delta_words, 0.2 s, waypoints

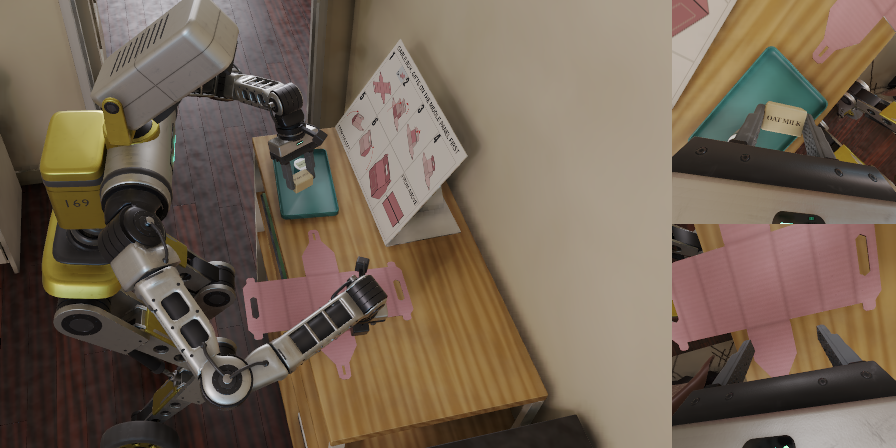R 111 1268 824, -6 94 34, 98 0 19, 88. L -3 1246 1208, 19 95 -23, -77 0 -64, 51. Base. Camera 1316, 5 76 65, 100 -6 0

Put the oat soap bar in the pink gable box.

R right 46 up 22 near 11 tipaway 0 L right 12 up 12 near 42 cw 5 close 13 B500500500
